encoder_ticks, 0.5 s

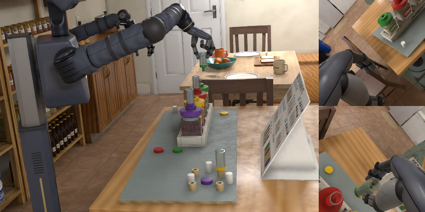R joints 111 21 -95 83 75 -82 70, 630 -60 324, 0 0 -100, 99 -12 0, 22, tips 15 28 124, 25 66 125, 6 66 125, -10 43 56, -22 42 51. L joints 136 88 -119 104 111 -72 -24, 462 411 285, 1 0 -100, -76 64 -1, 56, tips 16 -11 124, 23 -82 126, 6 -82 125, -10 -40 66, -21 -39 59. Torso joints 674. Base. Camera 29 -1897 669, 20 94 -28, 97 -23 -8
3314,2290,965,2997,2901,1120,2844,22,15,28,124,25,66,125,6,66,125,-10,43,56,-22,42,51,3600,3044,693,3226,3306,1230,1773,56,16,-11,124,23,-82,126,6,-82,125,-10,-40,66,-21,-39,59,674,0,0,2048

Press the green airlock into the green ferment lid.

3265,2030,969,2741,2875,1132,2856,8,19,60,111,22,49,119,5,51,119,-10,42,57,-22,42,50,3601,3041,694,3224,3308,1228,1775,56,16,-11,124,23,-82,125,6,-82,125,-10,-40,66,-21,-39,59,672,0,0,2048
